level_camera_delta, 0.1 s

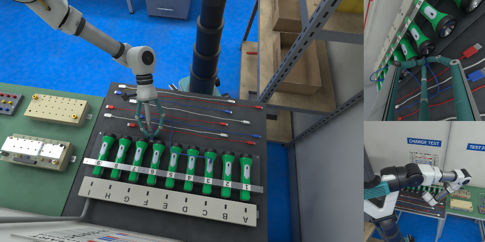R -118 760 290, 7 69 -72, -7 72 69, 7, tips 0 -2 198, 13 6 199, -12 5 199. Base. Camera 1594, 0 91 42, 100 0 0

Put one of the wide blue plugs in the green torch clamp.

R500509490489506501493t500500500i489498496m511498496 B500500500
